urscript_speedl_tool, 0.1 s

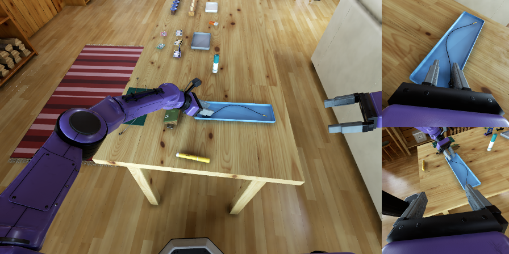R 428 447 371, -81 53 24, 28 0 96, 94. L 73 609 540, 74 62 26, 33 0 -95, 32. Camera 635, 0 81 59, 100 0 0

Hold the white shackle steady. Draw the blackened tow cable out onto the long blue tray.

speedl(in_tool([0.000, 0.000, 0.000, 0.00, 0.00, 0.00]), a=5) # right
rq_move(0) # right
speedl(in_tool([0.067, 0.015, -0.078, 0.00, 0.00, 0.00]), a=5) # left
rq_move(60) # left
